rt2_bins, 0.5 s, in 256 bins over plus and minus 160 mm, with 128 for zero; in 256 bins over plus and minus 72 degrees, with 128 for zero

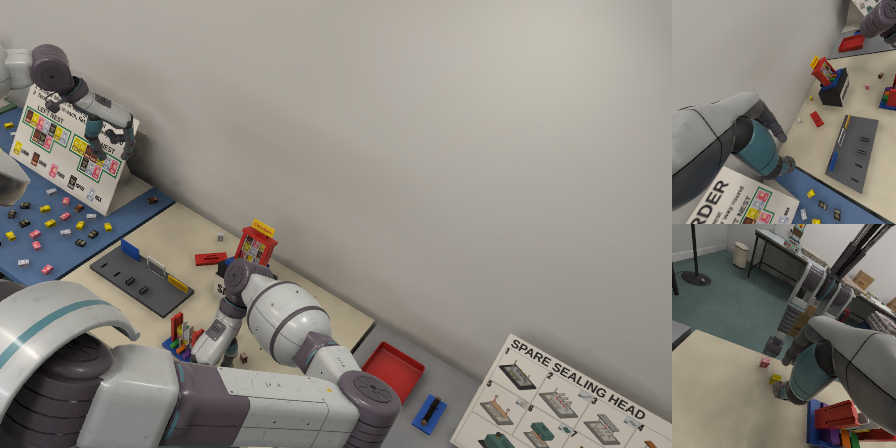R 417 -151 52, -6 -8 -100, -99 15 5, 20, tips 21 30 153, 22 86 155, 8 55 93. L 618 356 319, 0 0 -100, -76 65 0, 16, tips 22 -32 153, 23 -84 155, 9 -54 93. Base. Camera -224 -643 1274, 69 30 -66, 53 -83 17

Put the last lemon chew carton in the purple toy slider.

0 129 129 114 128 128 128 238 128 134 128 129 120 128 128 128 128 128 128 128 128 128 128 220 128 128 128 128 128 128 128 128 128 128 128 128
